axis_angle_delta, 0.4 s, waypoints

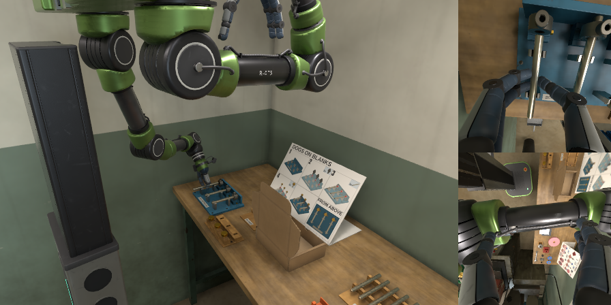R 261 -218 1630, 0 0 -100, 100 0 0, 126, tips 0 -75 146, 12 74 147, -12 74 147. L 509 384 905, 18 -3 -98, -14 -99 0, 6, tips 0 12 145, 12 -12 147, -12 -12 146. Base. Camera -189 -737 1642, 55 74 -39, 80 -60 0

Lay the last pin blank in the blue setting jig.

right position: 0.0 0.0 0.0; rotation: 0.97 0.26 0.01 0.1
left position: 0.1 -0.1 -0.3; rotation: 0.67 -0.73 0.14 0.1; gripper: 0.0; thumb: 0.0 -0.6 -0.2; index: 0.0 0.6 -0.2; middle: 0.0 0.5 -0.1
base: 0.0 0.0 0.0
